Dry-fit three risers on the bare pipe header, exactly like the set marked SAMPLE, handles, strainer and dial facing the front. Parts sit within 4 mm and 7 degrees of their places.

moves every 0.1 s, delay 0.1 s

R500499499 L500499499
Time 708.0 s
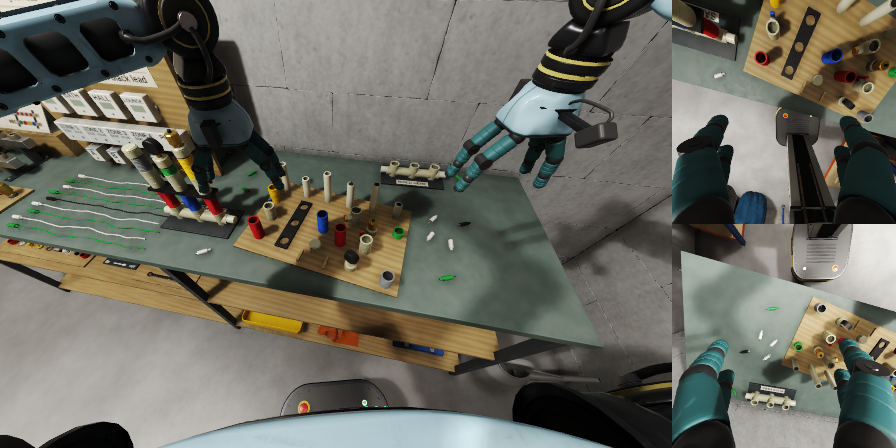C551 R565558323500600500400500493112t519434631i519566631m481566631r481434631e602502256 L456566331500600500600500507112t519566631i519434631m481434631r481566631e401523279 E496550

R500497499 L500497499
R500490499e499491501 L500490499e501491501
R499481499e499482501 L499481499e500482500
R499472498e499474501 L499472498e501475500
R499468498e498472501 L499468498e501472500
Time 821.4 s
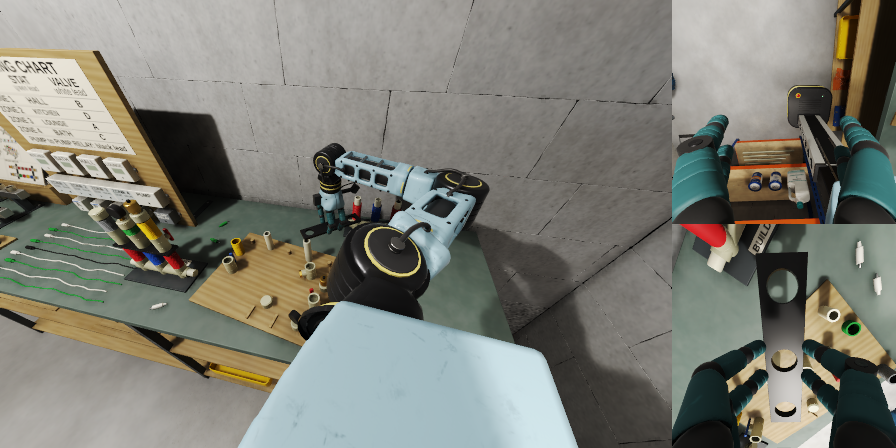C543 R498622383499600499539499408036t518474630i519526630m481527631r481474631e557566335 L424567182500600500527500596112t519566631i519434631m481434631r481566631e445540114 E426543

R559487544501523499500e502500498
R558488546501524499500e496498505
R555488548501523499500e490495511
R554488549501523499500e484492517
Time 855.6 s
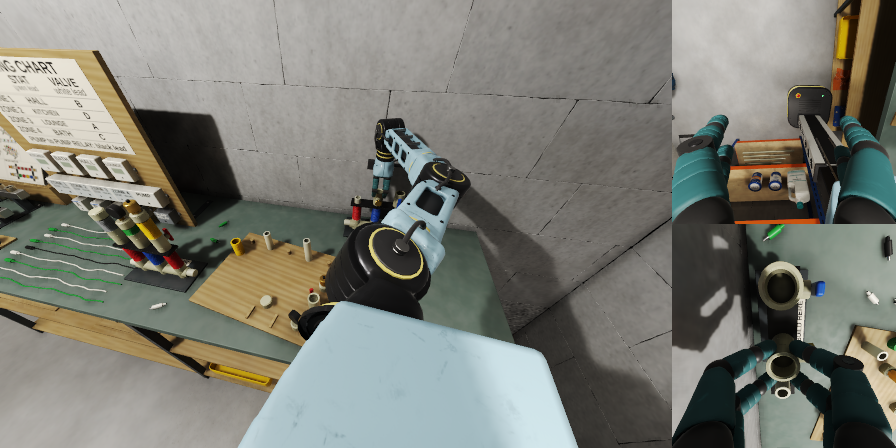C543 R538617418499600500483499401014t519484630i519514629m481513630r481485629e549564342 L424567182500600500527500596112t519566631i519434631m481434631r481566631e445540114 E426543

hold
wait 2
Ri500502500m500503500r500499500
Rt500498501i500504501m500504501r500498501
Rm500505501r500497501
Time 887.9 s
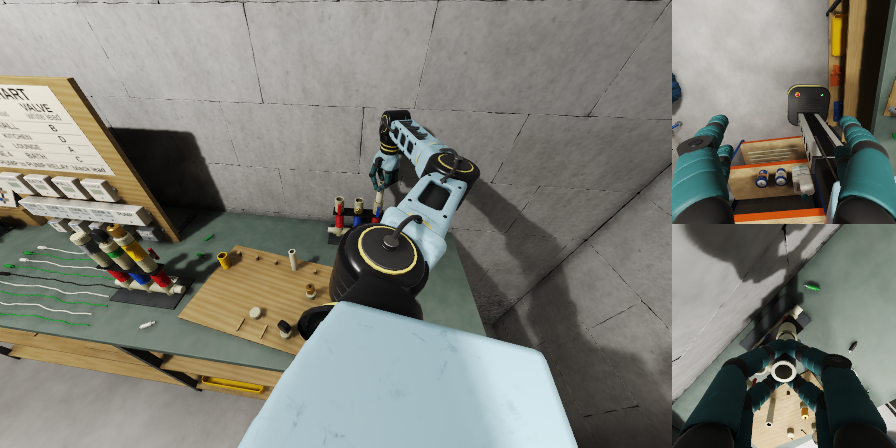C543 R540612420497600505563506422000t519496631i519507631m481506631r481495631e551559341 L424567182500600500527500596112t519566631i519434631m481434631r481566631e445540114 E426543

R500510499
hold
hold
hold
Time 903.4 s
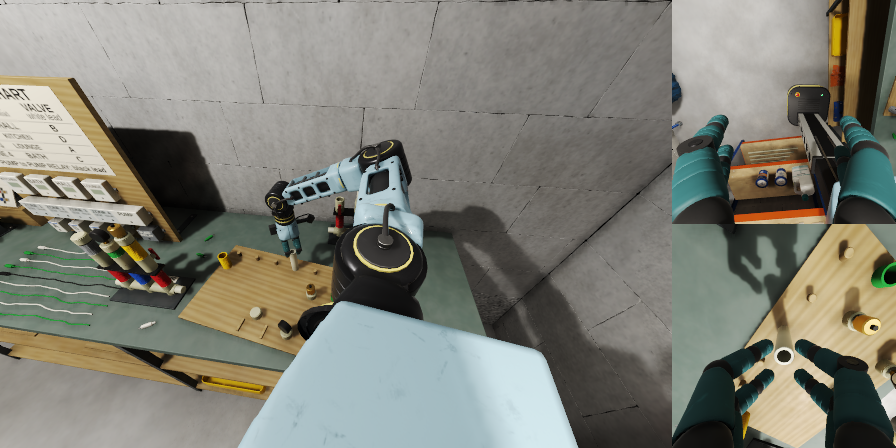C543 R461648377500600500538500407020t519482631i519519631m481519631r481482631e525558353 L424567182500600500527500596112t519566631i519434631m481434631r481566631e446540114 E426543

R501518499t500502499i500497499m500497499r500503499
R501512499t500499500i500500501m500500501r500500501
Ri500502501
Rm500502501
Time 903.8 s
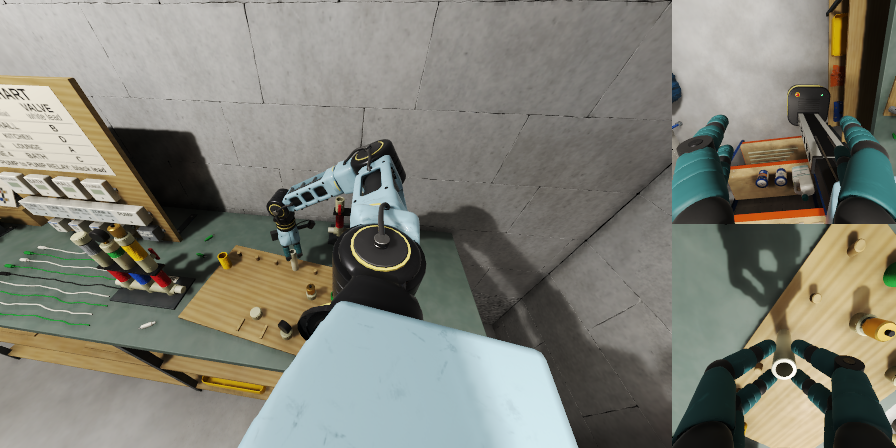C543 R461654377501600500538500407016t519484631i519516631m481516631r481485630e522558354 L424567182500600500527500596112t519566631i519434631m481434631r481566631e446540114 E426543

Rt500504500i500496500m500495500r500504500
Rr500505500
Rt500505500i500495500m500495500r500505500
Rt500504500i500496500m500495500r500505500
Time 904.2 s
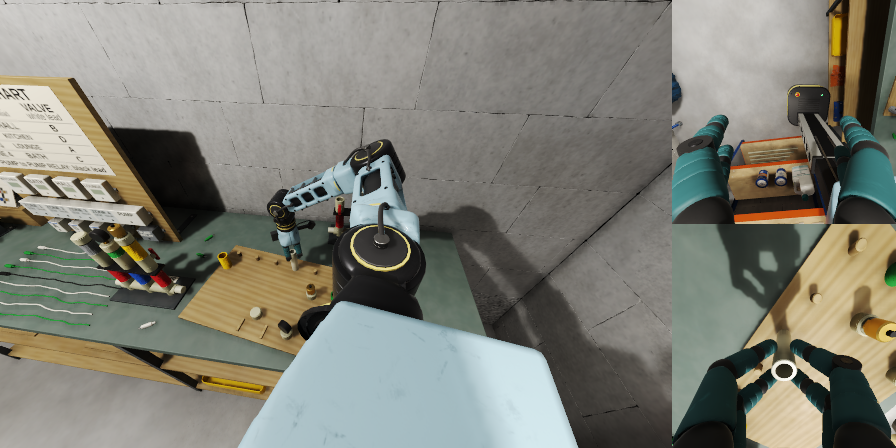C543 R461654377500600500538500407011t519486631i519513631m481513631r481487631e521558354 L424567182500600500527500596112t519566631i519434631m481434631r481566631e446540114 E426543

Rt500504500i500496500m500495500r500505500
Rt500505500i500496500m500495500r500505500
Rt500504500i500496500m500495500r500505500
Rt500505500i500495500m500496500r500504500
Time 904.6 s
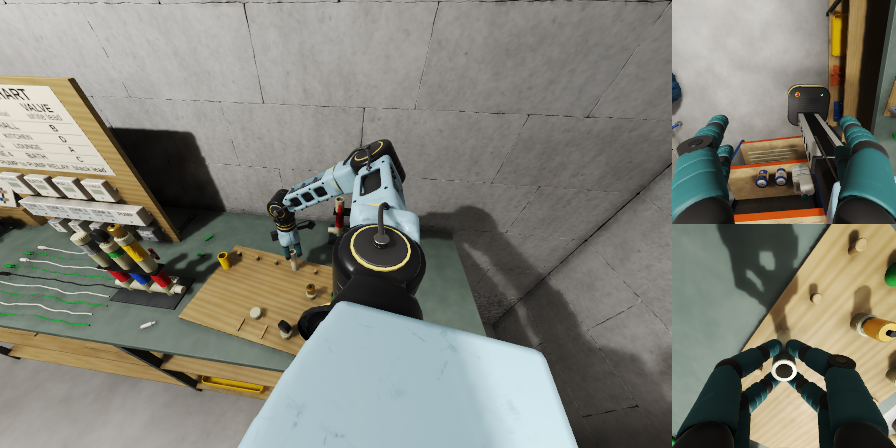C543 R461654377500600500538500407001t519491631i519509631m481508631r481492631e522558354 L424567182500600500527500596112t519566631i519434631m481434631r481566631e446540114 E426543

Rt500502500i500497500m500499500r500501500
Rt500504498i500494497m500492496r500508496
Rt500508496i500488494m500486493r500514493
Rt500505498i500492497m500490496r500510496
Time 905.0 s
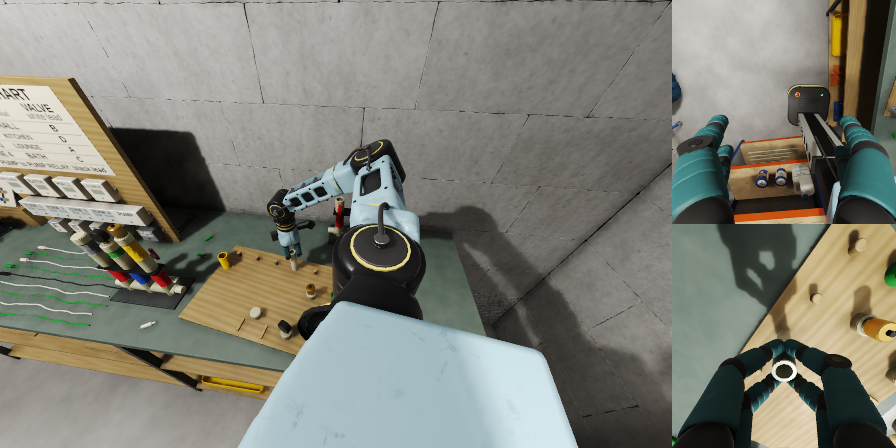C543 R461654377500600500538500407000t519494631i519507631m481506631r481494631e521558354 L424567182500600500527500596112t519566631i519434631m481434631r481566631e446540114 E426543

R501498499t500506498i500491497m500490496r500511496
R501488499i500490496m500488495r500512495
R501477499t500507497i500489495m500487494r500513494
R501469499t500508496i500488494
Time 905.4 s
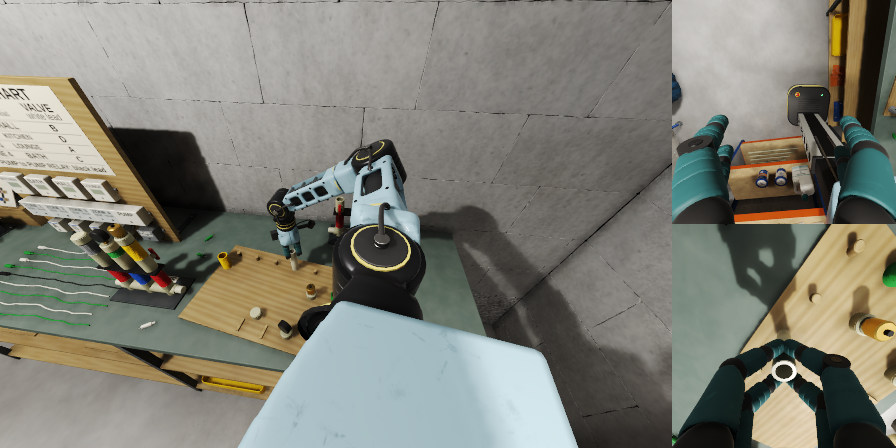C543 R461653377500600500538500407000t519494631i519506631m481506631r481495631e522558354 L424567182500600500527500596112t519566631i519434631m481434631r481566631e446540114 E426543

R500468499i500487494m500485493r500514493
R501477499t500509496i500486493m500484492r500516492
Rt500510495i500484492m500483491r500517491
hold
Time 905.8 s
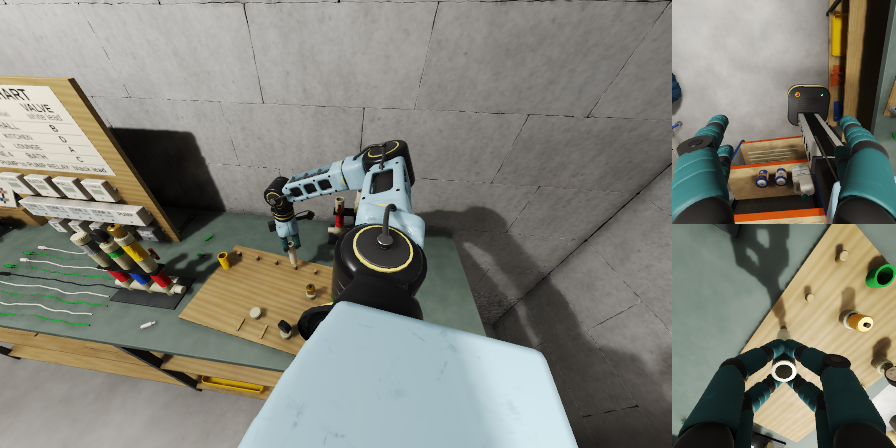C543 R461643377500600500538500407000t519495631i519506631m481506631r481495631e527558353 L424567182500600500527500596112t519566631i519434631m481434631r481566631e446540114 E426543

hold
Rm500483491
hold
R504495503
R511487511500499500500
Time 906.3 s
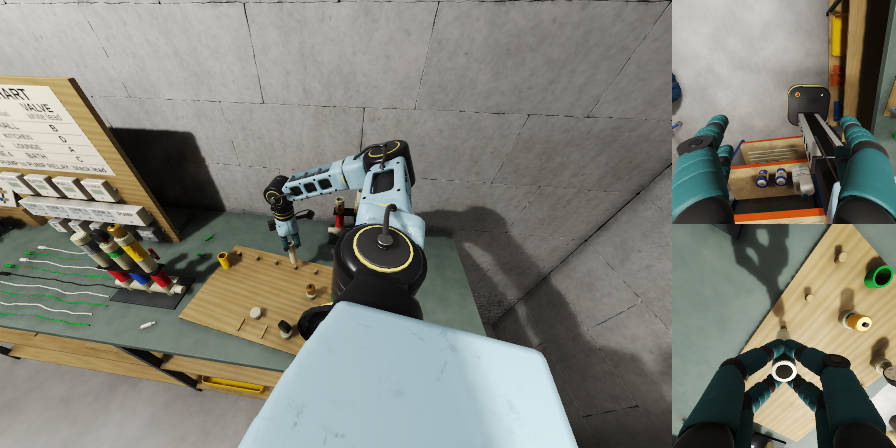C543 R461643377500600500538500407000t519495630i519506631m481506631r481495631e527558353 L424567182500600500527500596112t519566631i519434631m481434631r481566631e446540114 E426543

R519476520
R527467529500499501500
R531462534
R534459536e519504493
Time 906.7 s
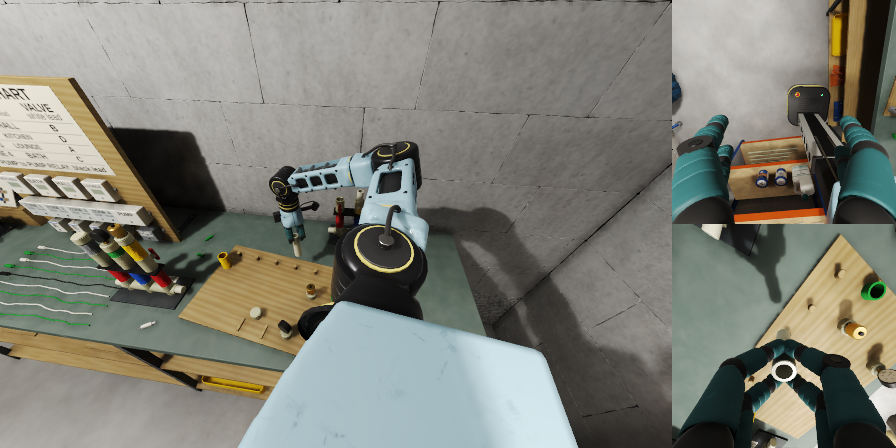C543 R466637383500600500539500408000t519495630i519506631m481506631r481495631e532558352 L424567182500600500527500596112t519566631i519434631m481434631r481566631e446540114 E426543

R534459536499499500500e516504493
R534458537
R534458537
R534458537500499500500
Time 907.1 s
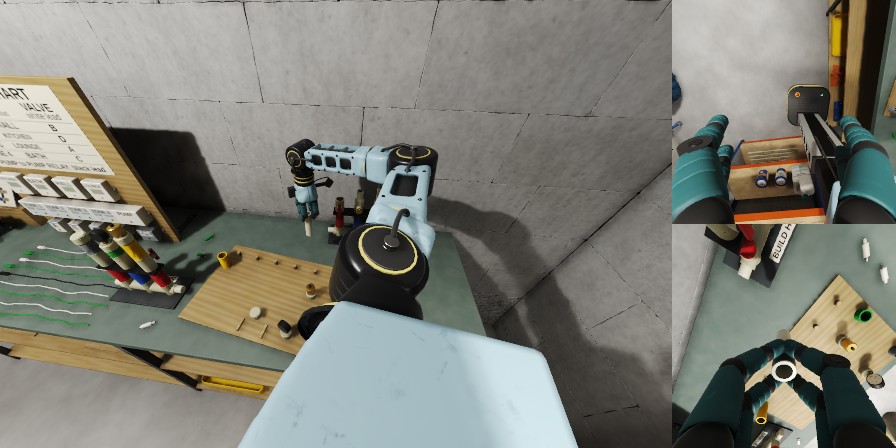C543 R477623395499600499539499408000t519495630i519506631m481506631r481495631e538558349 L424567182500600500527500596112t519566631i519434631m481434631r481566631e445540114 E426543

R534458536
R535458536
R534458537500499499500
R534459537
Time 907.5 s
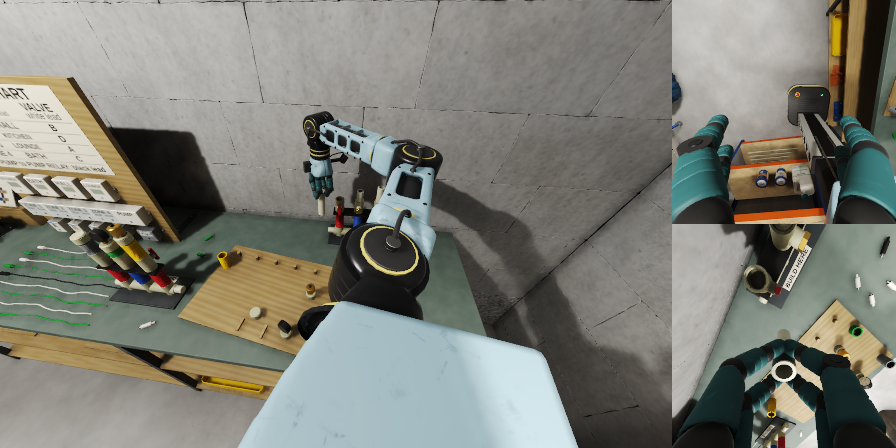C543 R488609408498600498540499408000t519495630i519506631m481506631r481495631e538557349 L424567182500600500527500596112t519566631i519434631m481434631r481566631e446540114 E426543

R530469533501499500500
R524485526501499500500
R517498517
hold
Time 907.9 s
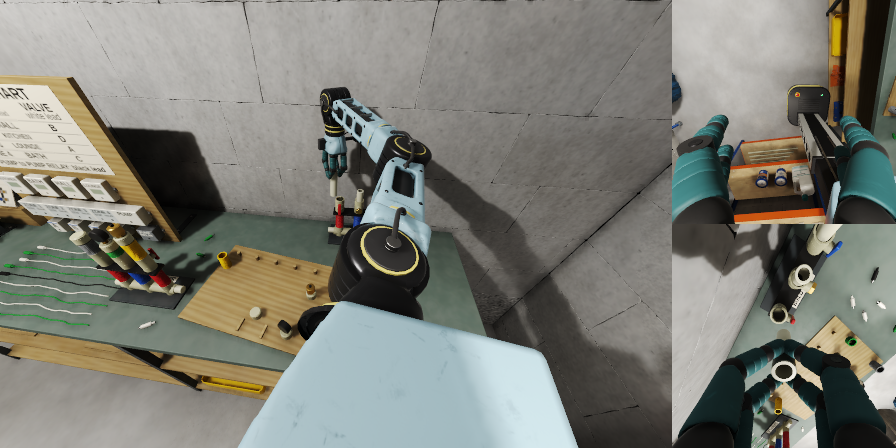C543 R498598419498600498541499409000t519495630i519506631m481506631r481495631e531555352 L424567182500600500527500596112t519566631i519434631m481434631r481566631e446540114 E426543

hold
hold
hold
hold
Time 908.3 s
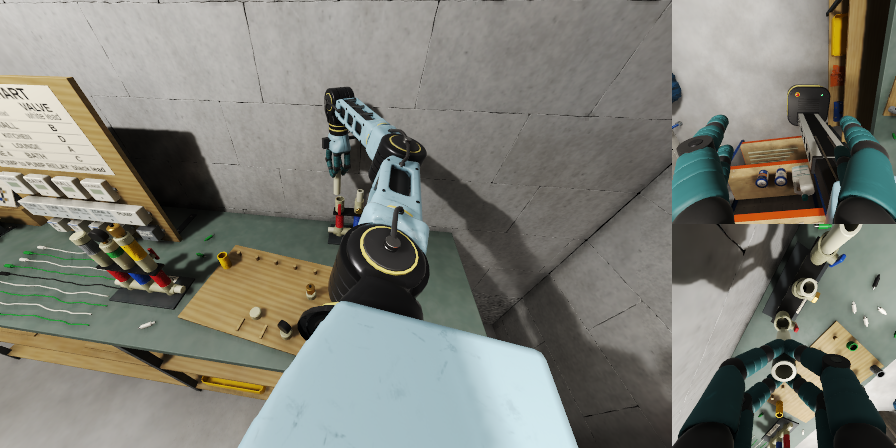C543 R501599422498600498542499409000t519495630i519506631m481506631r481495631e530555352 L424567182500600500527500596112t519566631i519434631m481434631r481566631e446540114 E426543

hold
hold
R506505502
R510510504500500499500
R510513504
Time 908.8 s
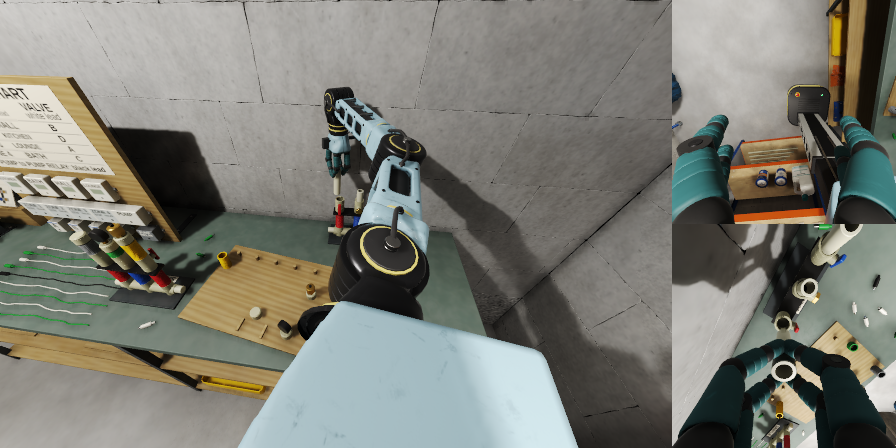C543 R501599422498600499542499409000t519495630i519506631m481506631r481495631e530555352 L424567182500600500527500596112t519566631i519434631m481434631r481566631e445540114 E426543

R506512502
R503511500
R502510499
R501510498
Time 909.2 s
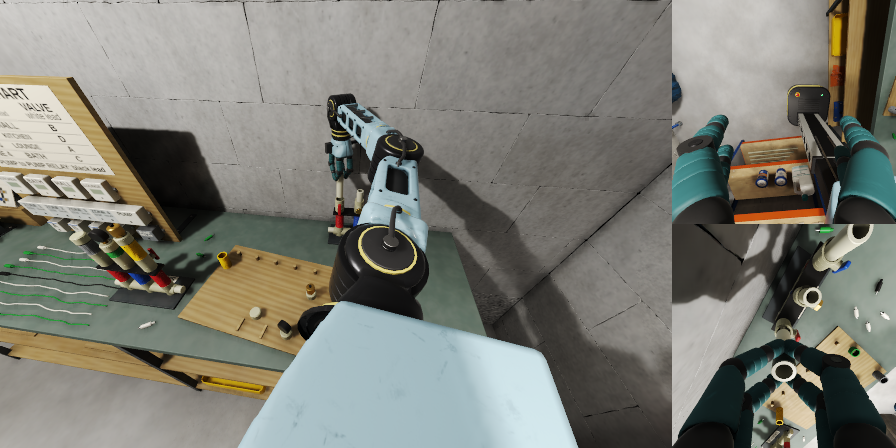C543 R503604424499600498542499409000t519495630i519506631m481506631r481495631e529555352 L424567182500600500527500596112t519566631i519434631m481434631r481566631e445540114 E426543

R501510498
R501513498
R501514499
R501511499
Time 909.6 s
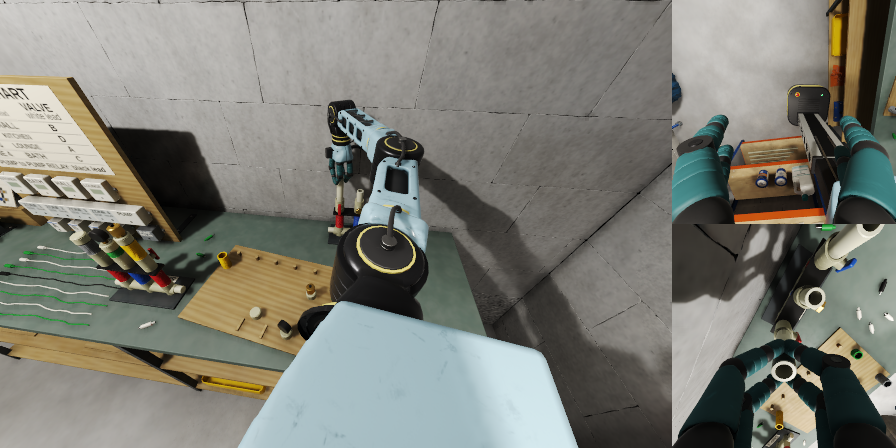C543 R503608424499600498542499409000t519495630i519506631m481506631r481495631e529555352 L424567182500600500527500596112t519566631i519434631m481434631r481566631e446540114 E426543

hold
hold
hold
hold
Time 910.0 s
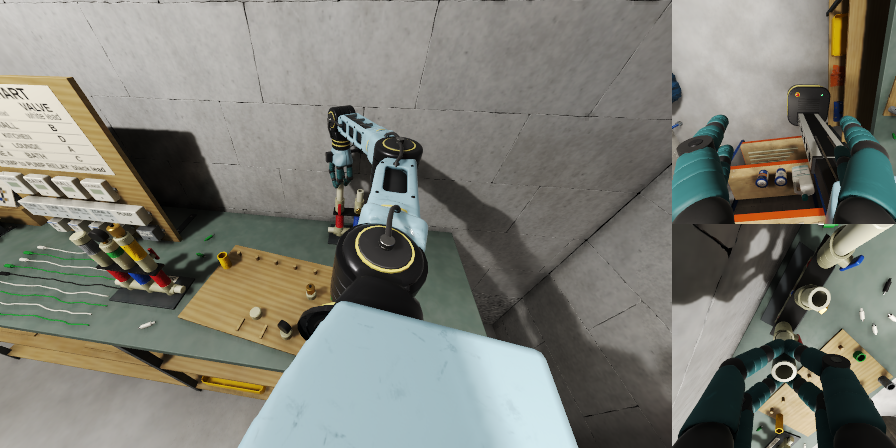C543 R503611424499600498542499409000t519495630i519506631m481506631r481495631e529555352 L424567182500600500527500596112t519566631i519434631m481434631r481566631e445540114 E426543

Rt499508496i500486493m500484492r500515492
Rt500501498i500495496m500494496r500506496
Rt500492500i500506499m500506499r500494499
Rt500489501i500511501m500511500r500489500
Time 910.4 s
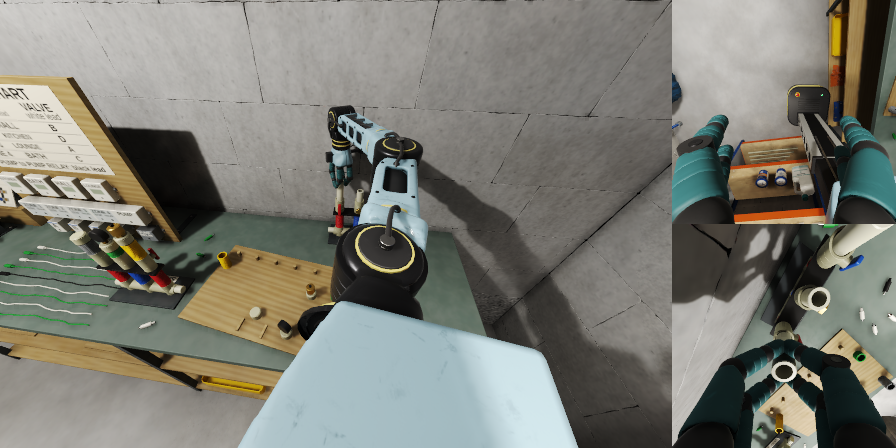C543 R503611424499600498542499409000t519494630i519506631m481506631r481494631e529555352 L424567182500600500527500596112t519566631i519434631m481434631r481566631e445540114 E426543

Ri500510501
Rt500494501r500492501
Rt500498500r500497500
hold
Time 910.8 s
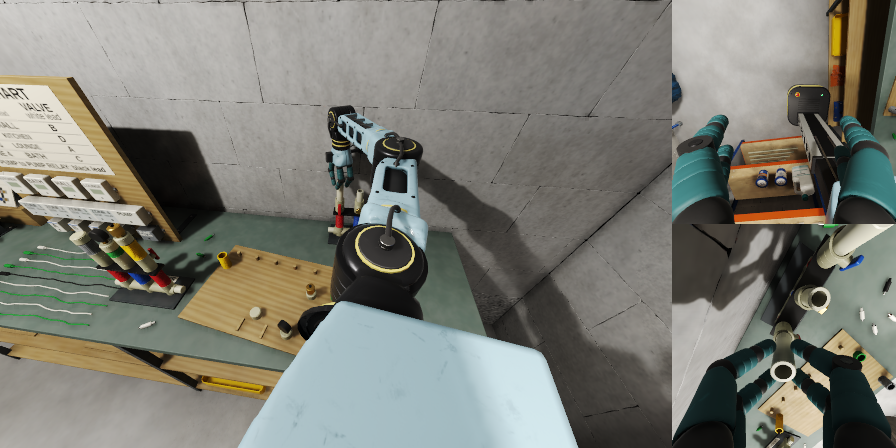C543 R503611424499600498542499409015t519484631i519515631m481515631r481485631e529555352 L424567182500600500527500596112t519566631i519434631m481434631r481566631e445540114 E426543

hold
hold
R501487498
R501476498
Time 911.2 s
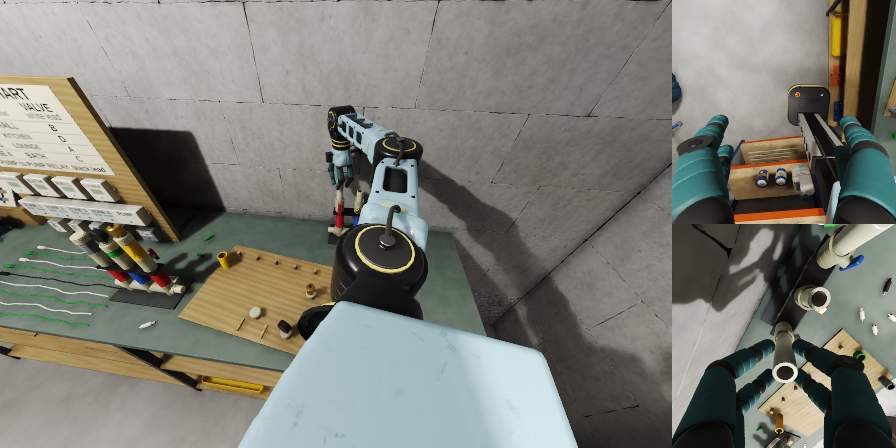C543 R503611424499600498542499409017t519483631i519516631m481517631r481484631e529555352 L424567182500600500527500596112t519566631i519434631m481434631r481566631e445540114 E426543

R501468498
R501468498
R501477498
hold
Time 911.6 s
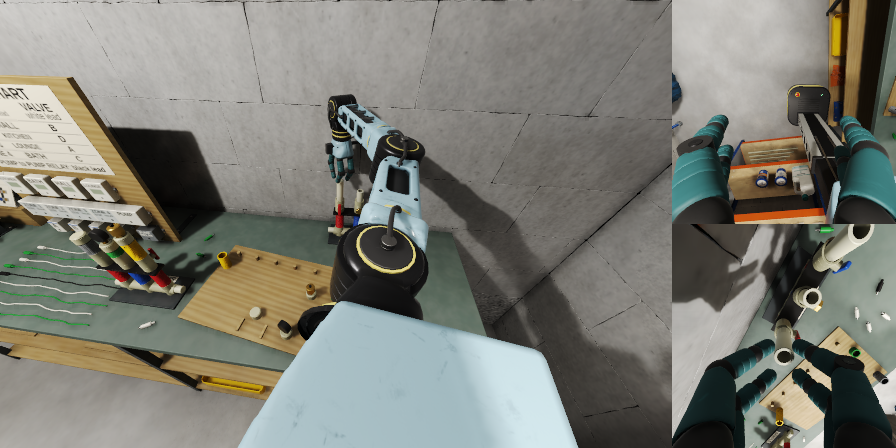C543 R503603424499600499542499409017t519483631i519516631m481517631r481484631e529554352 L424567182500600500527500596112t519566631i519434631m481434631r481566631e446540114 E426543

hold
hold
R501499499
hold
hold
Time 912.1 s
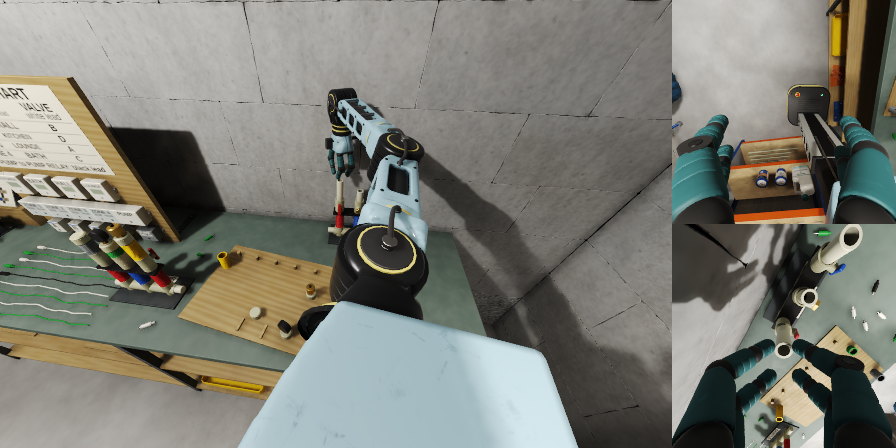C543 R503600424499600498542499409017t519483631i519516631m481517631r481484631e529554352 L424567182500600500527500596112t519566631i519434631m481434631r481566631e445540114 E426543

B503500501
B513501505
B527503509
B540504513
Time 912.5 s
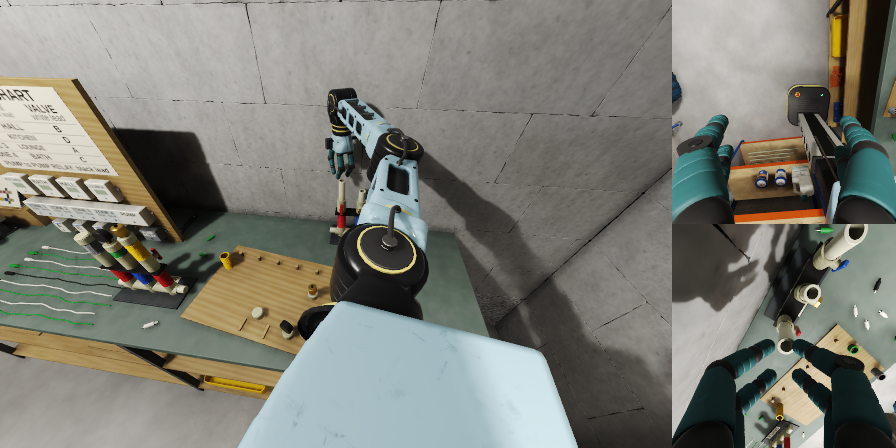C543 R503600424499600498542499409017t519483631i519516631m481517631r481484631e528554353 L423567182499600500527500596112t519566631i519434631m481434631r481566631e444540114 E426543

B547504515
B549504517
B545504516
B537504513
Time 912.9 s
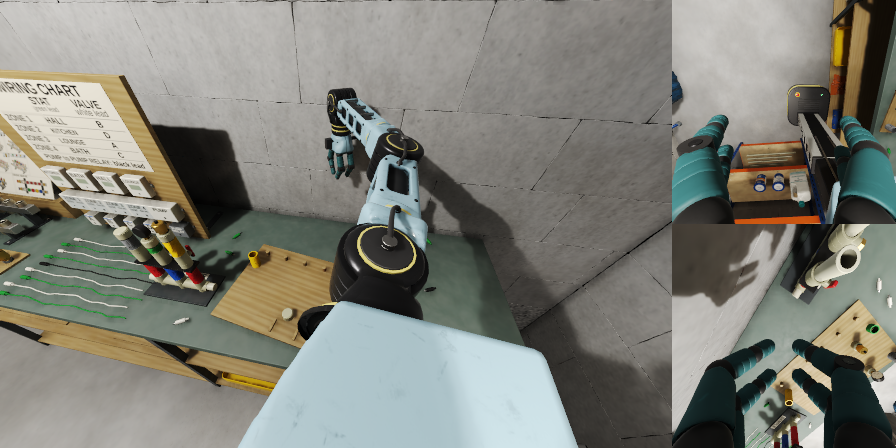C543 R504600423500600498542499409017t519483631i519516631m481517631r481484631e533554352 L424567182501600500527500596112t519566631i519434631m481434631r481566631e449540114 E426543

R507498497500500501500 B524503508
B510501503
hold
hold
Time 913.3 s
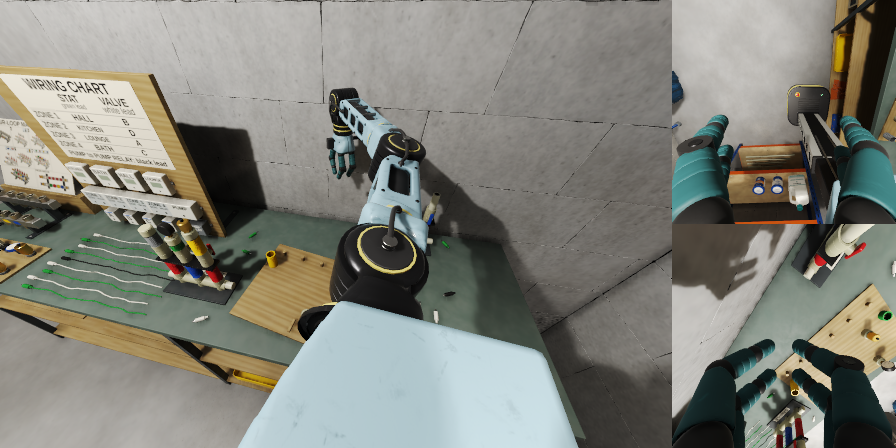C543 R505600423499600498542499409017t519483631i519516631m481517631r481484631e531554352 L425567182500600500527500596112t519566631i519434631m481434631r481566631e448540114 E426543

hold
hold
R495499499
hold
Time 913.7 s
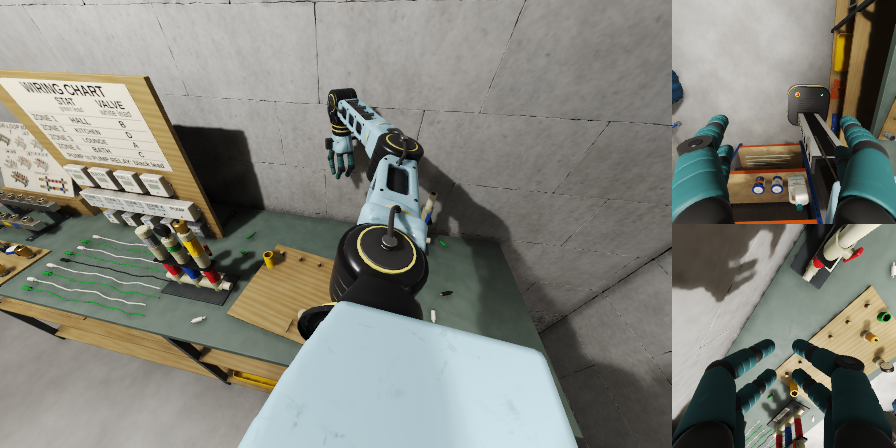C543 R503600424499600498542499409017t519483631i519516631m481517631r481484631e528554352 L424567182500600500527500596112t519566631i519434631m481434631r481566631e445540114 E426543

hold
hold
hold
hold
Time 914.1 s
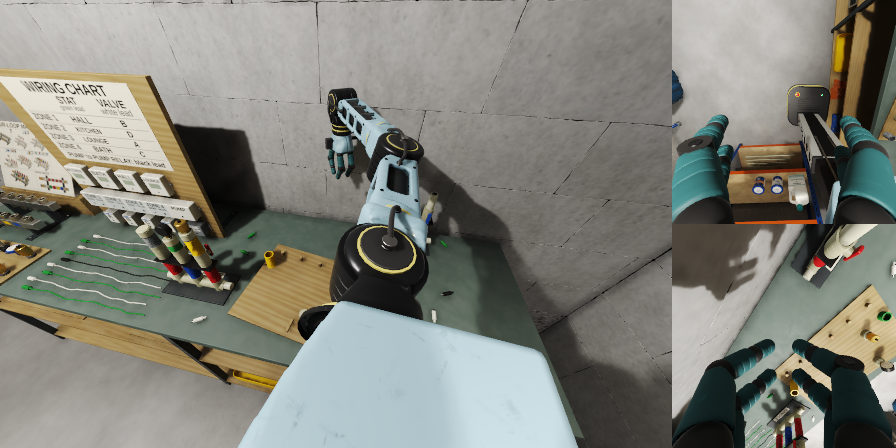C543 R503600424499600498542499409017t519483631i519516631m481517631r481484631e528554353 L424567182500600500527500596112t519566631i519434631m481434631r481566631e445540114 E426543

hold
R489506492t500494500i500506500m500506500r500494500
R479515485500501500500t500489500i500512500m500512500r500488500
R467525476500502500500
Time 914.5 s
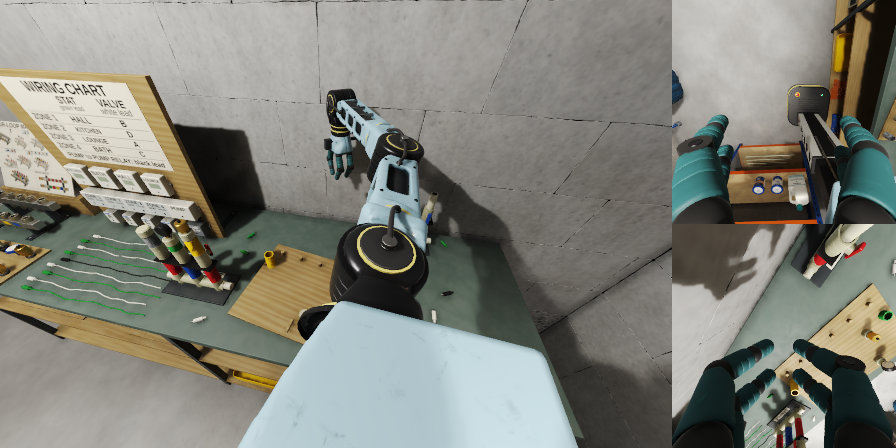C543 R502601423499600498542499409022t519480631i519519631m481519631r481481631e529554352 L424567182500600500527500596112t519566631i519434631m481434631r481566631e446540114 E426543

R459531470
R453534467500502500500i500503500
R451535466500503500500
R450536466
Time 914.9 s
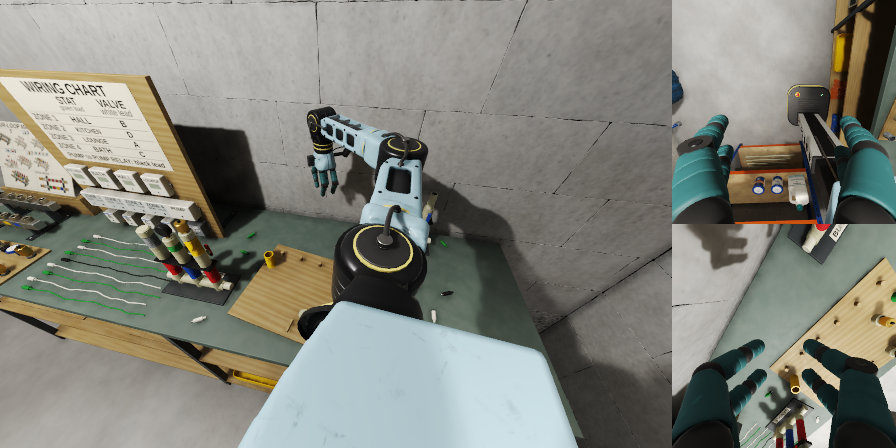C543 R488611414500600499540499408039t519472631i519528631m481528631r481472631e531555352 L424567182500600500527500596112t519566631i519434631m481434631r481566631e445540114 E426543

R450536466500503501500
R450536466500503501500
R451535466500503501500
R451536466
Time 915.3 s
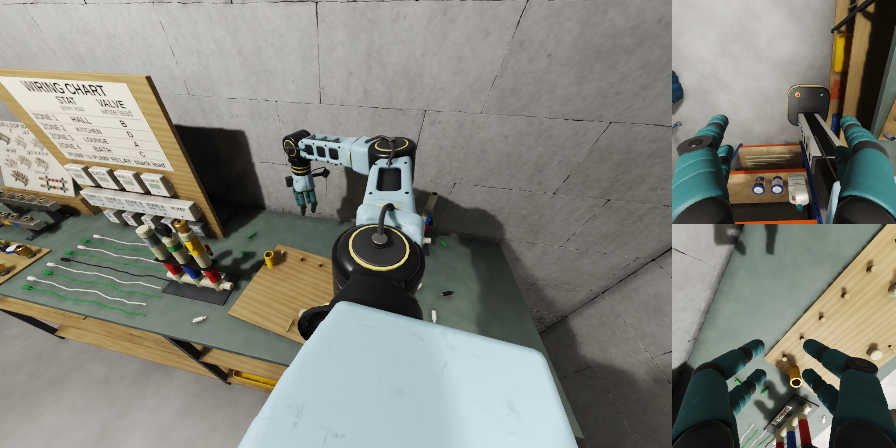C543 R471624403500600499536499407039t519472631i519528631m481528631r481472631e528556353 L424567182500600500527500596112t519566631i519434631m481434631r481566631e446540114 E426543

R450535466501502501500
R451536466501502501500
R451535466501503500500
R452536467500503500500
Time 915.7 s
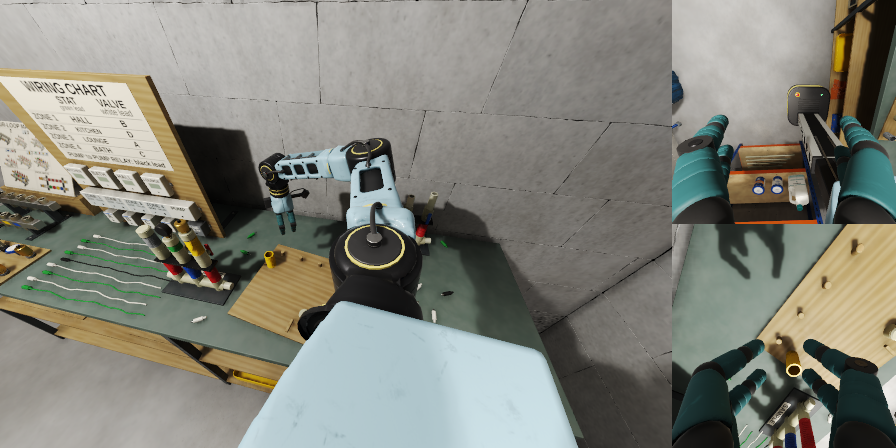C543 R454636392500600500534500406039t519472631i519528631m481528631r481472631e518557355 L424567182500600500527500596112t519566631i519434631m481434631r481566631e446540114 E426543

R454537469e455509498
R465537476500502501500
R477533484
R490523492
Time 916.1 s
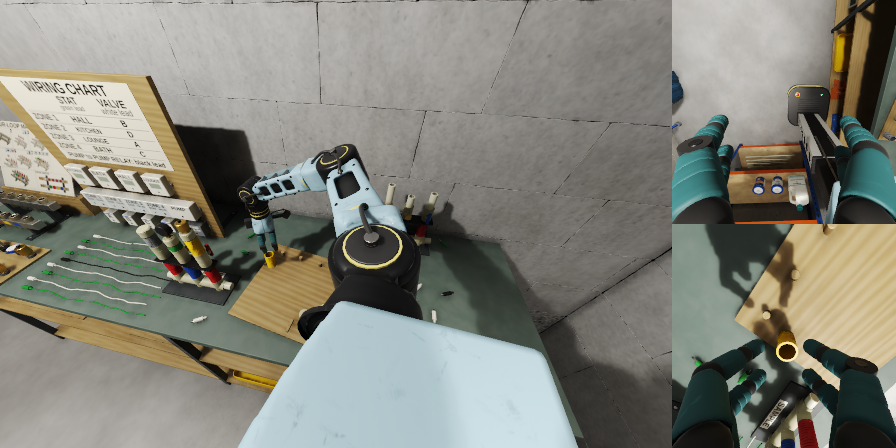C543 R440649383501600500531499405039t519472631i519528631m481528631r481472631e504561354 L424567182500600500527500596112t519566631i519434631m481434631r481566631e446540114 E426543

R496511496
R500503498
hold
hold
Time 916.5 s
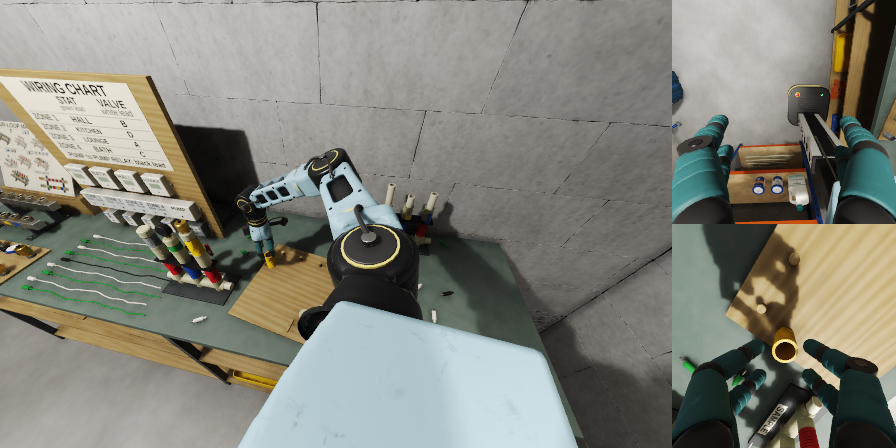C543 R438654382500600500531500405039t519472631i519528631m481528631r481472631e499563354 L424567182500600500527500596112t519566631i519434631m481434631r481566631e446540114 E426543

hold
R501508499t500505500i500495500m500494500r500505500
R501517498
R501524498t500505500i500495500r500505500
R501523499t500503499i500495499m500495499r500505499
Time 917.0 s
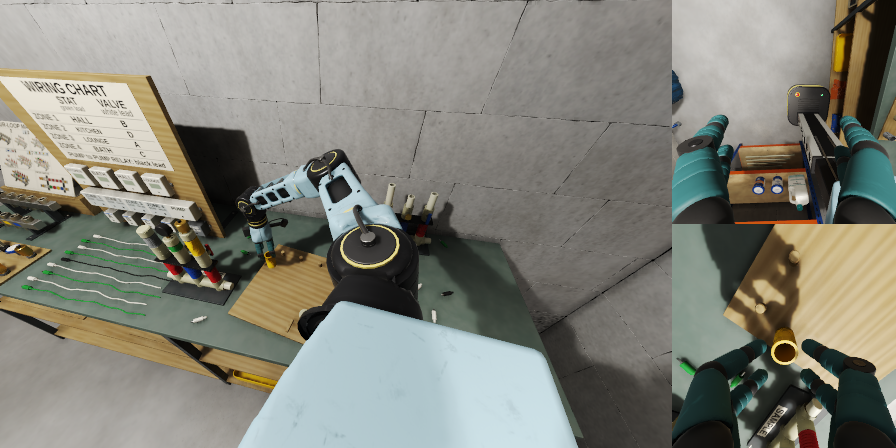C543 R437656381500600500531500405033t519476631i519525631m481525631r481475631e499564353 L424567182500600500527500596112t519566631i519434631m481434631r481566631e446540114 E426543

R501516499t500506498i500490497m500490497r500510497
Rt499500500i500499500m500499500r500501500
Rt500499501i500502501
Rt500502501i500498501m500498501r500502501
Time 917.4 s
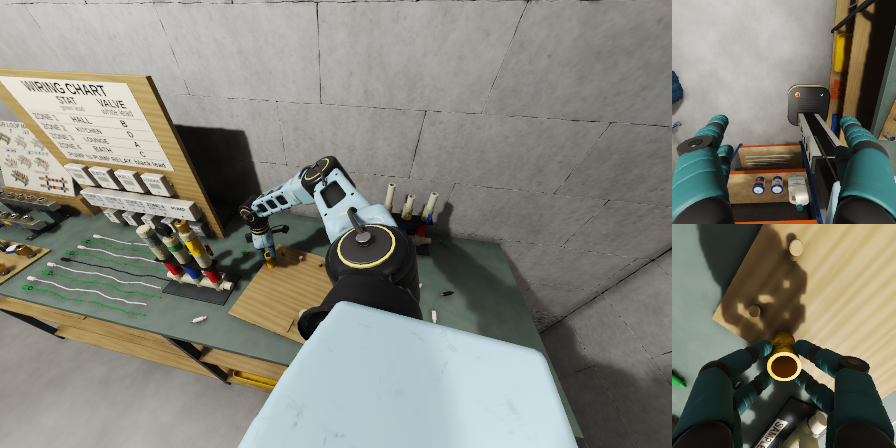C543 R438663381500600500531500405021t519481630i519518630m481518630r481482630e496567352 L424567182500600500527500596112t519566631i519434631m481434631r481566631e446540114 E426543

Rr500503501
Rt500505500m500495500r500504500
Rt500505500i500496500m500495500r500504500
Rt500505500i500496500m500495500r500505500
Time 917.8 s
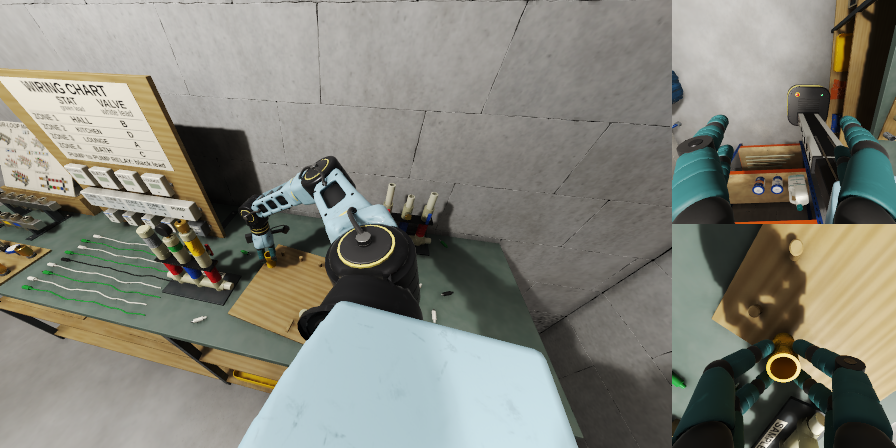C543 R438663381500600500531500405017t519483631i519516631m481516631r481483631e496567352 L424567182500600500527500596112t519566631i519434631m481434631r481566631e446540114 E426543

Rt500505500i500496500m500495500
Rt500501499i500498499m500498499r500502499
Rt500504498i500492497m500492497r500508497
Rt500508496i500486494m500486494r500514494
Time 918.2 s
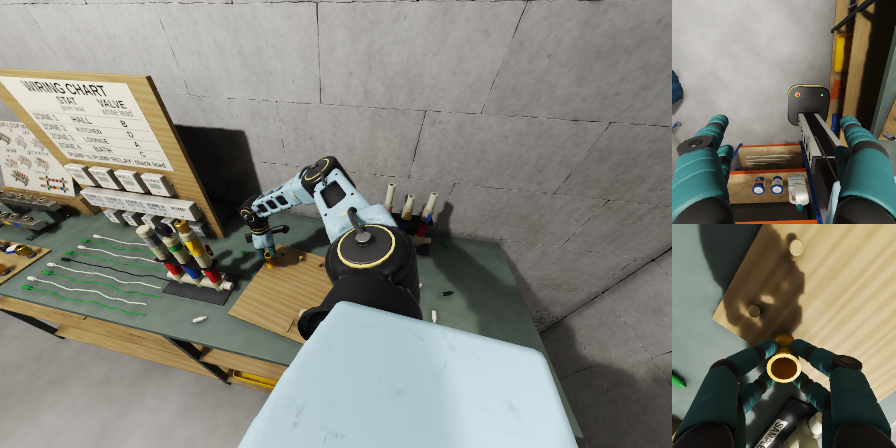C543 R438662381500600500531500405012t519486631i519515631m481514631r481485631e496567352 L424567182500600500527500596112t519566631i519434631m481434631r481566631e446540114 E426543

Rt500510496i500485493m500485493r500515493
R501498499i500486494m500486493r500514494
R501488499m500487494
R501477499
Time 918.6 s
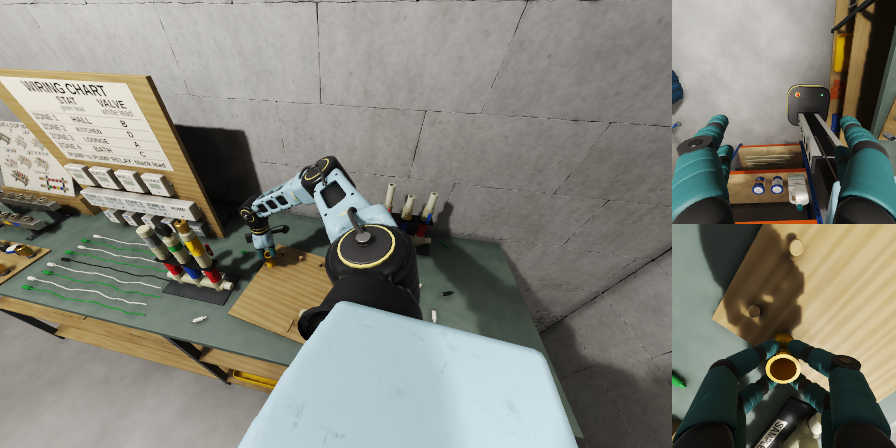C543 R438662381500600500531500405007t519488630i519512630m481510630r481488630e496567352 L424567182500600500527500596112t519566631i519434631m481434631r481566631e446540114 E426543

R501469499
R501469499
R500478499
R500488499
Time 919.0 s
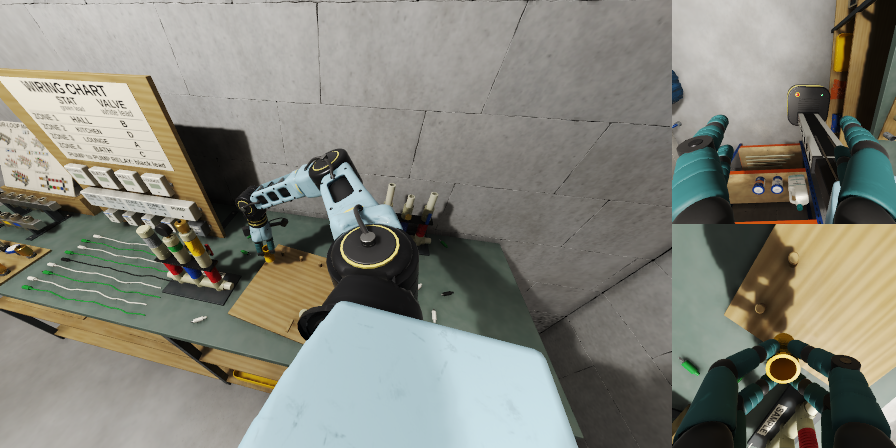C543 R438654381500600500531500405007t519488630i519512630m481510630r481488630e500563354 L424567182500600500527500596112t519566631i519434631m481434631r481566631e446540114 E426543

hold
hold
hold
hold
hold
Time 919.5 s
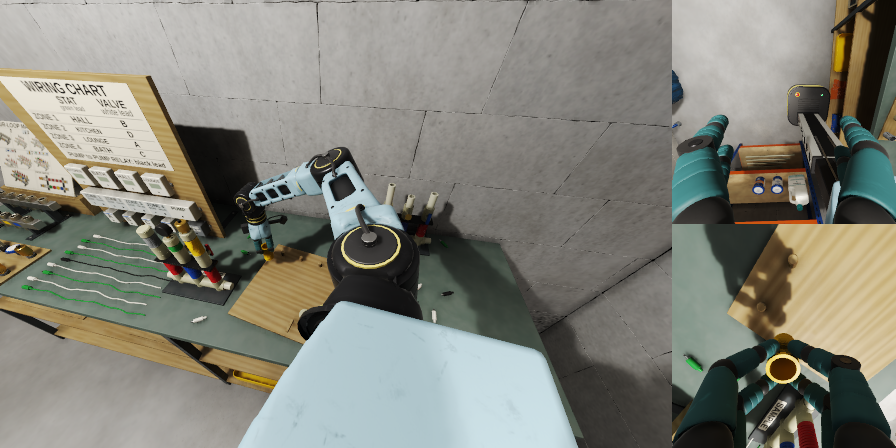C543 R437651381500600500531500405007t519488630i519512630m481510630r481488630e501562354 L424567182500600500527500596112t519566631i519434631m481434631r481566631e446540114 E426543

R513491503500499500500
R527483507500498500500
R542473512500497500500
R552468514500496500500
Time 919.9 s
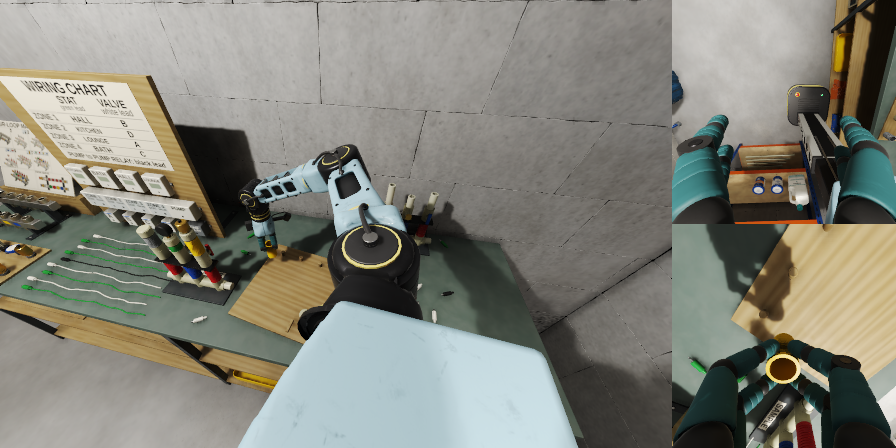C543 R443648383500600500532500405007t519488630i519512630m481510630r481488630e505561354 L424567182500600500527500596112t519566631i519434631m481434631r481566631e446540114 E426543

R557464516500495500500
R559463516500495499500
R558462517500495499500
R558463517500496499500e549496486
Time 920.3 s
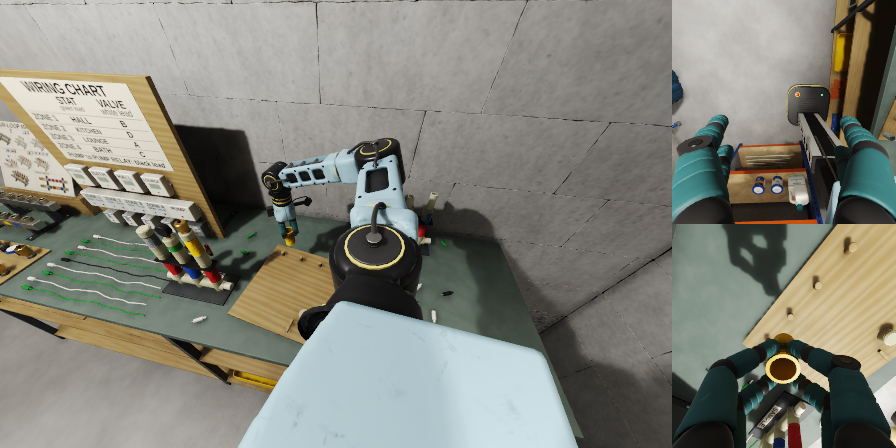C543 R461636388500600501537501407007t519488630i519512630m481510630r481488630e522557354 L424567182500600500527500596112t519566631i519434631m481434631r481566631e446540114 E426543

R558463517500496499500e545499484
R559463517500495499500e541501483
R559462517500495500500
R559463516500495500500
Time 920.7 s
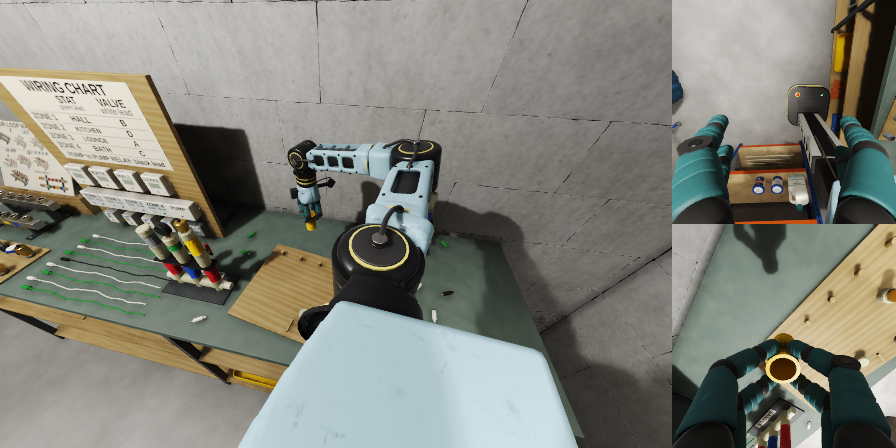C543 R480624394500600501542501409007t519488630i519512630m481510630r481488630e539556349 L424567182500600500527500596112t519566631i519434631m481434631r481566631e446540114 E426543

R559463516500496499500
R559463516500495499500
R559463517500495499500e520498486
R559463517500495499500e517499488
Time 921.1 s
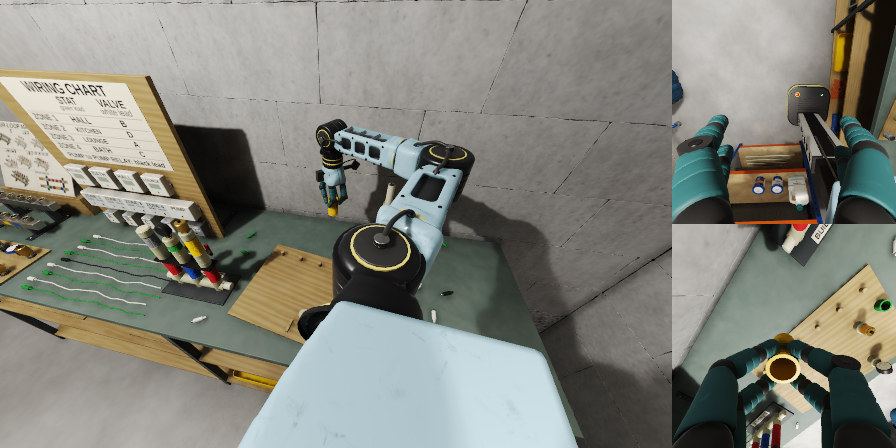C543 R499612400500600501547501412007t519488630i519511630m481510630r481488630e549555343 L424567182500600500527500596112t519566631i519434631m481434631r481566631e445540114 E426543

R559463517500496499500e513499491
R559462517500496499500
R559462517500496499500
R559463516500495499500
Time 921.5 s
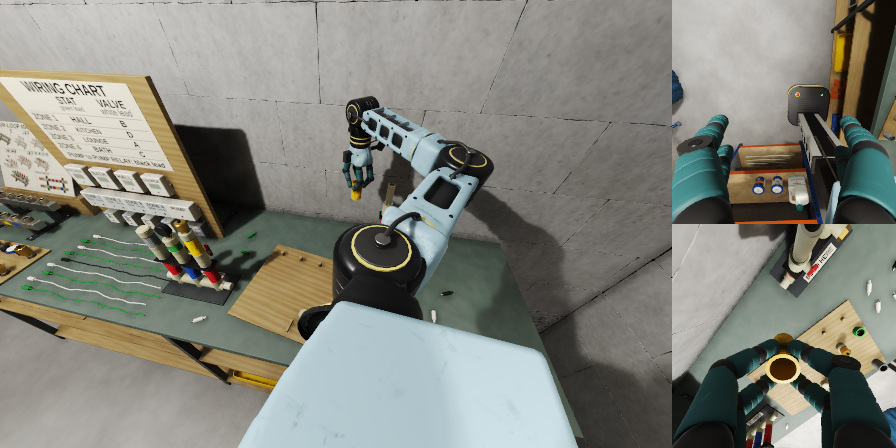C543 R519599406500600501551501414007t519488630i519511630m481510630r481488630e554555339 L424567182500600500527500596112t519566631i519434631m481434631r481566631e445540114 E426543

R558463516500495499500e499483500
R556466516500495499500e495482502
R547480513
R536495510501497499500
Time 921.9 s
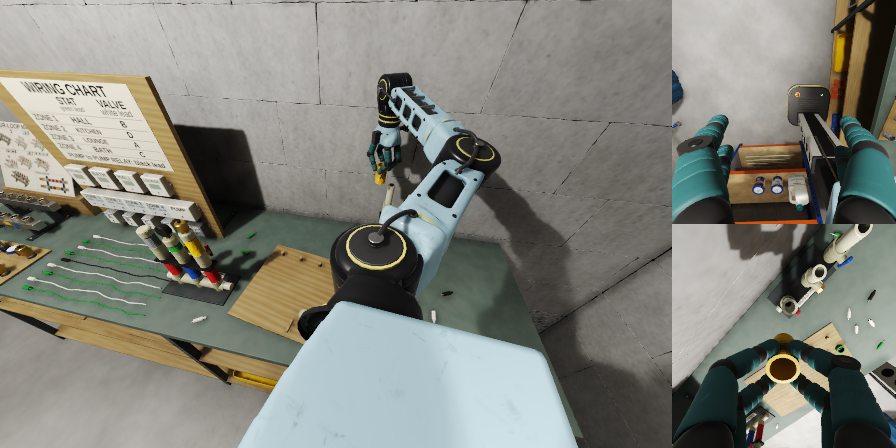C543 R538588412500600500556500417007t519488630i519511630m481510630r481488630e555550339 L424567182500600500527500596112t519566631i519434631m481434631r481566631e445540114 E426543

R521503506
hold
hold
hold
